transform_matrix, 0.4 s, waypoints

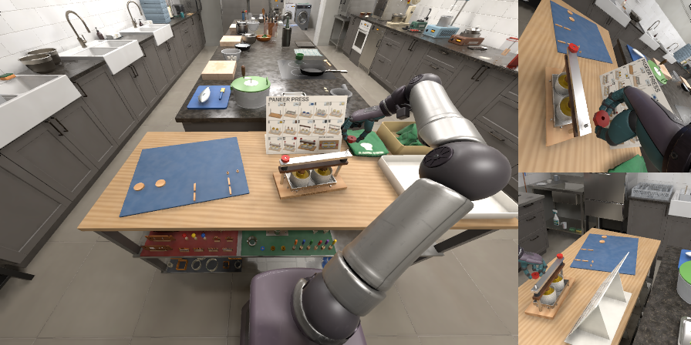R 580 -217 1094, 0 0 -100, 49 87 0, 27, tips 15 26 124, 23 69 125, 7 68 125, -10 43 56, -22 42 51. Base. Head 0 48. Camera 21 152 1511, 67 0 -74, 0 -100 0
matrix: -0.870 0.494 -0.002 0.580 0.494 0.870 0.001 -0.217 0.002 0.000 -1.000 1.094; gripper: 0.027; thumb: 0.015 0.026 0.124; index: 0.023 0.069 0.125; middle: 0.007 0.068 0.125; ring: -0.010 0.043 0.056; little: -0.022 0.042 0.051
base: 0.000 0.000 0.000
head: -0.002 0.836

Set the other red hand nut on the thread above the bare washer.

matrix: -0.870 0.494 -0.001 0.580 0.494 0.870 0.000 -0.218 0.001 0.000 -1.000 1.086; gripper: 0.012; thumb: 0.016 0.042 0.120; index: 0.022 0.060 0.123; middle: 0.006 0.059 0.122; ring: -0.010 0.042 0.056; little: -0.021 0.042 0.051
